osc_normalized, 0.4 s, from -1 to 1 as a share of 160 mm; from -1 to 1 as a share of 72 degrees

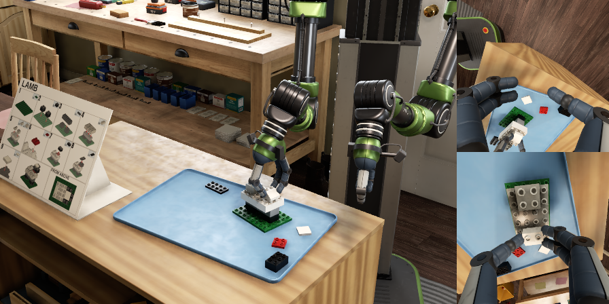R 509 -273 98, -2 3 -100, -75 66 4, 26, tips 0 -22 144, 12 21 146, -12 21 146. L 573 -49 134, 0 0 -100, 99 -12 0, 42, tips 0 30 130, 12 -29 131, -12 -29 131. Base. Camera 1806 -136 827, -89 -17 -43, -18 98 -1

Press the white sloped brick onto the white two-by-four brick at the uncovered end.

[-0.009, -0.001, -0.054, -0.006, 0.003, 0.000, 0.82, 0.000, 0.000, 0.000, 0.000, 0.000, 0.000, 0.000, 0.000, 0.000, 0.000, 0.000, 0.000, 0.000, 0.000, 0.000, 0.34, 0.000, 0.000, 0.000, 0.000, 0.000, 0.000, 0.000, 0.000, 0.000, 0.000, 0.000, 0.000]
